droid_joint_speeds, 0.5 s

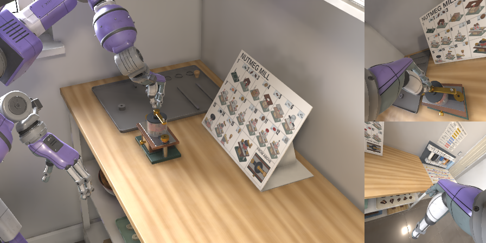R joints 96 51 -57 130 -121 100 -114, 457 -155 265, 0 0 -100, 100 0 0, 96, tips 15 -12 123, 21 106 124, 4 106 125, -13 107 122. L joints -18 131 17 114 76 -73 132, 447 399 172, 0 0 -100, -21 -98 0, 0, tips 15 -42 124, 24 -49 125, 6 -49 125, -10 -41 61. Torso joints 465. Base. Camera 1097 -1062 1120, -30 79 -54, 93 36 0

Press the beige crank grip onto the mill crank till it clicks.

[0.00, 0.00, 0.00, 0.01, 0.00, 0.00, 0.00, 0.00, 0.000, 0.000, 0.000, 0.000, 0.000, 0.000, 0.000, 0.000, 0.000, 0.000, 0.000, 0.000, 0.13, -0.01, 0.00, 0.01, 0.08, -0.06, -0.09, 1.00, -0.002, 0.012, 0.004, 0.001, -0.004, 0.001, 0.000, -0.004, 0.001, 0.000, -0.003, -0.006, 0.000, 0.000, 0.000, 0.000]
